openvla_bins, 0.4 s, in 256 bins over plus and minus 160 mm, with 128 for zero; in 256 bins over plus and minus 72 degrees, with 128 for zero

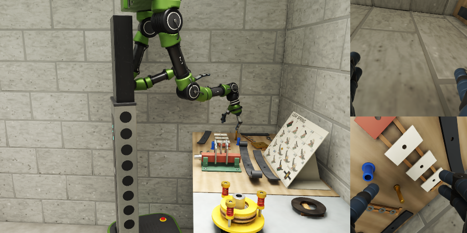R 357 50 1823, -16 84 53, -74 -45 50, 84, tips 0 -51 146, 12 50 147, -12 50 147. L 215 -221 1970, 95 8 31, -14 97 18, 126, tips 0 75 145, 12 -74 147, -12 -74 147. Base. Camera 1435, 1 -97 -23

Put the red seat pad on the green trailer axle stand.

111 132 92 113 95 106 170 128 128 128 128 128 128 128 128 128 128 128 128 128 128 128 255 128 128 128 128 128 128 128 128 128 128 128 128
